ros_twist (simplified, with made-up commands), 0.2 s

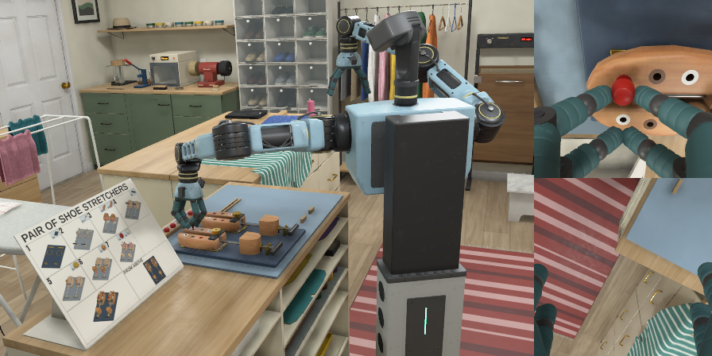R 463 58 1296, 1 1 -100, 0 100 1, 112, tips 19 -66 131, 19 66 131, -19 66 131, -19 -66 131. L 158 634 966, -12 7 -99, -47 -88 0, 14, tips 18 15 131, 19 -15 131, -19 -7 128, -19 6 128. Base. Camera -1408 498 1605, 95 -7 -31, -9 -99 -5

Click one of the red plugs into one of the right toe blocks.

right_twist: {linear: {x: 0.000, y: 0.000, z: 0.000}, angular: {x: 0.00, y: 0.00, z: 0.00}}
right_gripper: {position: 0.112}
right_thumb: {thumb_x: 0.000, thumb_y: 0.000, thumb_z: 0.000}
right_index: {index_x: 0.000, index_y: 0.000, index_z: 0.000}
right_middle: {middle_x: 0.000, middle_y: 0.000, middle_z: 0.000}
right_ring: {ring_x: 0.000, ring_y: 0.000, ring_z: 0.000}
left_twist: {linear: {x: -0.003, y: -0.001, z: -0.022}, angular: {x: 0.00, y: 0.00, z: 0.00}}
left_gripper: {position: 0.000}
left_thumb: {thumb_x: 0.000, thumb_y: 0.000, thumb_z: 0.000}
left_index: {index_x: 0.000, index_y: 0.000, index_z: 0.000}
left_middle: {middle_x: 0.000, middle_y: 0.000, middle_z: 0.000}
left_ring: {ring_x: 0.000, ring_y: 0.000, ring_z: 0.000}
cmd_vel: {linear: {x: 0.000, y: 0.000}, angular: {z: 0.00}}
